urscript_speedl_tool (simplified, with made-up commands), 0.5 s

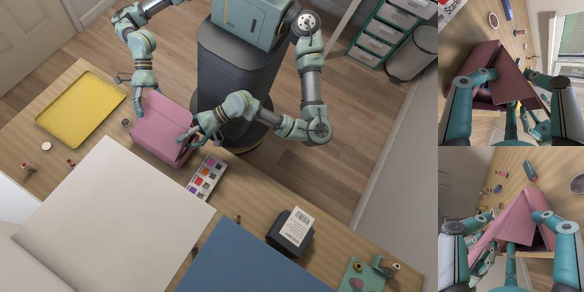R -198 911 499, 5 55 -83, 23 80 55, 74, tips 0 -45 146, 41 24 146, -37 22 147. L -64 919 405, -80 49 -34, -27 -81 -53, 50, tips 0 33 147, 29 -17 146, -28 -16 146. Base. Camera 1035, 7 92 38, 100 -7 0

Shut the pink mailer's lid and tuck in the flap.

right: speedl(in_tool([-0.086, -0.029, -0.064, -0.21, 0.29, 0.12]), a=5)
right: rq_move(126)
right: set_thumb([0.000, 0.003, 0.000])
right: set_index([-0.003, -0.003, 0.000])
right: set_middle([0.000, 0.000, 0.000])
left: speedl(in_tool([-0.001, 0.000, 0.000, 0.00, 0.00, 0.00]), a=5)
left: rq_move(168)
left: set_thumb([0.000, 0.000, 0.000])
left: set_index([-0.002, 0.000, 0.001])
left: set_middle([0.000, 0.000, 0.000])
set_base([0.000, 0.000, 0.000])
